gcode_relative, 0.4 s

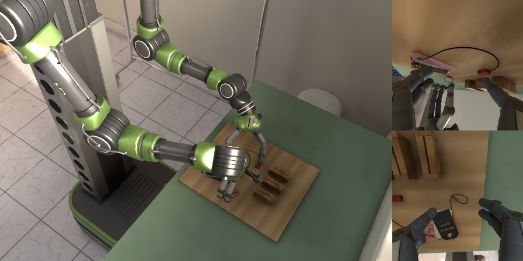R 553 -17 872, 0 0 -100, 4 -100 0, 77, tips 0 -48 145, 12 47 146, -12 47 146. L 524 103 863, 32 -67 -67, 85 51 -10, 90, tips 0 54 146, 12 -53 147, -12 -53 147. Base. Camera 786 -572 1865, -35 52 -78, 82 58 1

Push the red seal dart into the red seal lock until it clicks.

T1 G91 G1 X-0.1 Y-0.4 Z-3.8 A0.0 B0.0 C0.0 S41.3
T1 M100 (thumb) 0.0 14.7 -12.9
T1 M100 (index) 0.0 -15.5 -13.3
T1 M100 (middle) 0.0 -14.5 -13.3
T2 G91 G1 X-0.3 Y0.2 Z-8.8 A0.0 B0.0 C0.0 S90.1
